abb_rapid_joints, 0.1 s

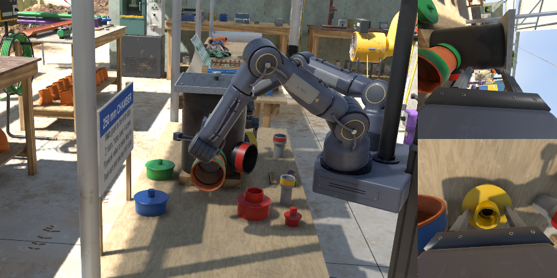R joints 4 75 -22 46 1 57 38, 645 -296 728, 0 0 -100, -74 -68 0, 78. L joints 36 44 -7 96 72 88 -71, 495 274 955, 45 -89 0, -15 -8 99, 69. Torso joints 496. Base. Camera -325 1644 1420, 49 -82 -30, -85 -52 4
T_ROB_R: MoveAbsJ [3.6,74.7,-21.8,46.3,1.3,56.6,37.8], vmax, fine, tool0;
T_ROB_R: g_MoveTo 77.5;
T_ROB_L: MoveAbsJ [35.6,44.0,-7.2,95.6,72.4,87.8,-70.9], vmax, fine, tool0;
T_ROB_L: g_MoveTo 69.4;
Set_torso [496.3];
Set_base [0.0,0.0,0.0];

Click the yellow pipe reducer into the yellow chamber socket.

T_ROB_R: MoveAbsJ [3.7,74.8,-21.8,46.0,1.2,56.8,37.7], vmax, fine, tool0;
T_ROB_R: g_MoveTo 37.5;
Set_base [0.0,0.1,0.0];
